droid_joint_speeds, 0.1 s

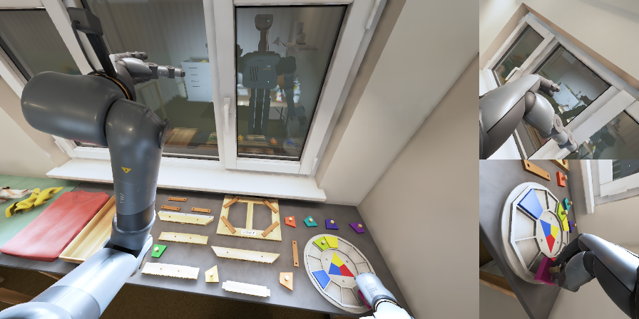R joints -49 13 -1 119 -19 -34 -5, 275 -449 67, 1 -57 -82, 99 11 -7, 6, tips 17 33 123, 25 59 125, 6 54 125, -14 43 57. L joints 40 16 -9 138 -12 -91 105, 544 182 705, 85 -52 -8, -52 -85 -10, 96, tips 17 13 122, 29 -106 123, 6 -107 125, -18 -107 121. Torso joints 744. Base. Camera 136 0 770, 78 1 -63, 1 -100 0

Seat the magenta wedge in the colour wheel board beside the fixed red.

[0.01, 0.01, 0.01, -0.01, 0.02, 0.01, 0.00, 1.00, 0.000, 0.000, 0.000, 0.000, 0.000, 0.000, 0.000, 0.000, 0.000, 0.000, 0.000, 0.000, 0.01, 0.00, -0.02, -0.01, -0.01, 0.00, 0.01, 0.00, 0.000, 0.000, 0.000, 0.000, 0.000, 0.000, 0.000, 0.000, 0.000, 0.000, 0.000, 0.000, 0.001, 0.000, 0.000, 0.00]
